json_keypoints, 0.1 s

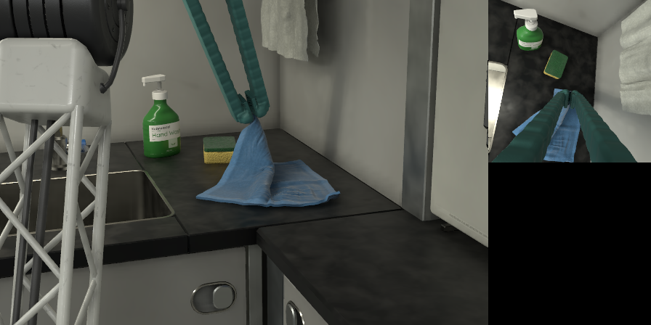R 959 -91 1215, 37 -21 -90, 40 -84 36, 2. Camera -492 -319 1527, 95 16 -28, 16 -99 -2
{"arm": {"points": [914.3, -65.4, 1323.3, 954.4, -81.6, 1210.8, 963.2, -100.1, 1218.8]}}

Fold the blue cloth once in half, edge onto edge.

{"arm": {"points": [937.7, -96.8, 1303.4, 973.6, -111.9, 1189.5, 982.1, -128.8, 1196.1]}}
